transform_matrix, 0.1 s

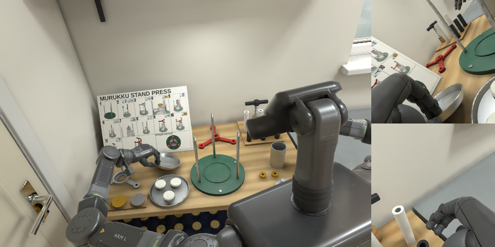R 550 -367 116, 65 12 -75, 18 -98 0, 36, tips 15 22 124, 24 72 125, 6 72 125, -10 40 66, -21 39 60. L 622 204 58, 13 -35 -93, -31 87 -38, 0, tips 15 -41 123, 21 -54 125, 6 -54 125, -10 -43 56, -22 -42 51. Base. Camera -173 287 794, 78 -23 -58, -36 -93 -11
right matrix: 0.742 0.180 0.646 0.550 0.133 -0.984 0.122 -0.367 0.658 -0.005 -0.753 0.116; gripper: 0.036; thumb: 0.015 0.022 0.124; index: 0.024 0.072 0.125; middle: 0.006 0.072 0.125; ring: -0.010 0.040 0.066; little: -0.021 0.039 0.060
left matrix: -0.942 -0.313 0.126 0.622 -0.337 0.872 -0.354 0.204 0.001 -0.376 -0.927 0.058; gripper: 0.000; thumb: 0.015 -0.041 0.123; index: 0.021 -0.054 0.125; middle: 0.006 -0.054 0.125; ring: -0.010 -0.043 0.056; little: -0.022 -0.042 0.051
base: 0.000 0.000 0.000

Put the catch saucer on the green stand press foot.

right matrix: 0.742 0.180 0.646 0.550 0.132 -0.984 0.123 -0.367 0.658 -0.006 -0.753 0.116; ring: -0.010 0.040 0.067
left matrix: -0.961 -0.254 0.108 0.618 -0.276 0.885 -0.374 0.191 -0.001 -0.390 -0.921 0.068; thumb: 0.018 -0.066 0.111; index: 0.020 -0.039 0.118; middle: 0.005 -0.041 0.117; ring: -0.011 -0.044 0.055; little: -0.021 -0.041 0.051
